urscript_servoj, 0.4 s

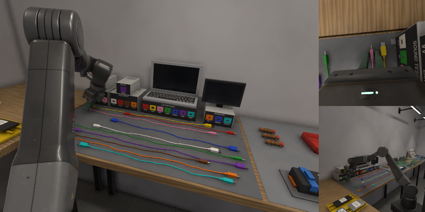R joints -43 47 56 25 67 -71, 521 472 16, -12 42 -90, 96 28 0, 18. Torso joints 312. Base. Camera 27 -227 392, 79 46 -40, 53 -85 6
servoj([-0.7550, 0.8171, 0.9756, 0.4352, 1.1688, -1.2380])
rq_move(214)
set_torso([0.312])
set_base([0.000, 0.000, 0.0000])

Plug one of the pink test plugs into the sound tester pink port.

servoj([-0.7555, 0.8186, 0.9737, 0.4348, 1.1694, -1.2367])
rq_move(255)
set_base([0.000, 0.000, -0.0001])
